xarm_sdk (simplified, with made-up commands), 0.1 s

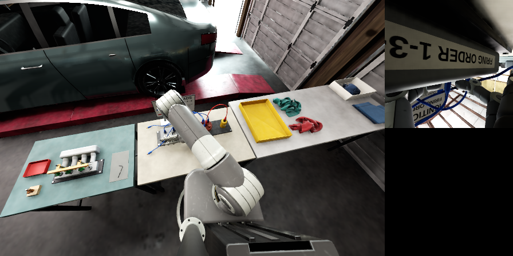R 531 284 811, 60 74 -31, -78 63 -1, 25, tips 0 -26 158, 30 125 157, 0 23 160, -30 125 156. Base. Camera 10 155 1652, 54 -2 -84, -3 -100 0
arm.set_servo_cartesian([531.1, 284.3, 811.1, -178.7, 72.2, -127.9])
arm.set_gripper_position(141)
arm.move_thumb(0.0, -25.9, 157.5)
arm.move_index(30.3, 124.9, 156.9)
arm.move_middle(0.0, 22.6, 159.8)
arm.move_ring(-30.3, 125.3, 156.5)
base.move(0.0, 0.0, 0.0)

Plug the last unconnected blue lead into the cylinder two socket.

arm.set_servo_cartesian([531.4, 285.4, 817.3, -179.9, 72.2, -129.0])
arm.set_gripper_position(140)
arm.move_thumb(0.0, -26.0, 157.4)
arm.move_index(30.3, 125.3, 156.5)
arm.move_middle(0.0, 22.2, 159.2)
arm.move_ring(-30.3, 125.2, 156.6)
base.move(-0.2, 0.0, 0.0)
